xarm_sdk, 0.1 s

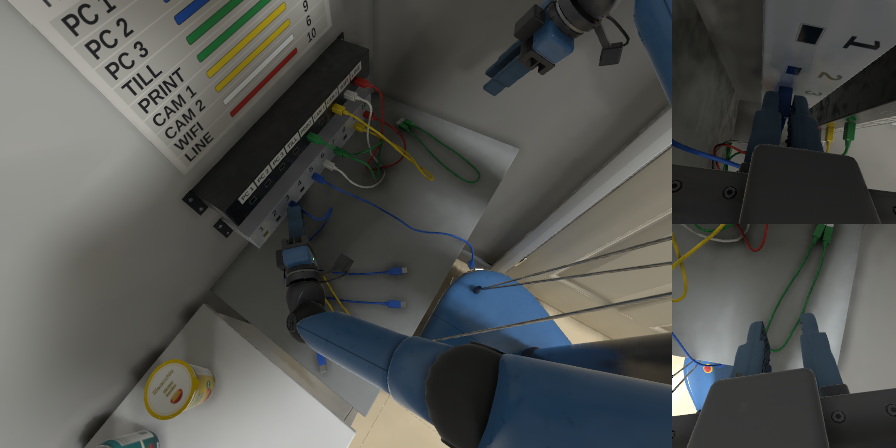R 384 -257 1041, 46 15 -87, 31 -95 0, 28. L 607 116 900, 70 -72 0, 0 0 100, 11. Base. Camera 308 269 1464, 34 -29 -90, -81 -57 -13
right.set_servo_cartesian([384.3, -257.4, 1041.1, 179.8, -29.0, 18.0])
right.set_gripper_position(255)
left.set_servo_cartesian([607.0, 116.5, 900.2, 90.0, -0.1, 44.3])
left.set_gripper_position(98)
base.move(0.0, 0.0, 0.0)

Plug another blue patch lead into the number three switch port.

right.set_servo_cartesian([383.5, -257.3, 1041.4, 179.8, -29.1, 18.0])
left.set_servo_cartesian([604.9, 116.8, 900.8, 90.0, -0.1, 44.3])
left.set_gripper_position(251)
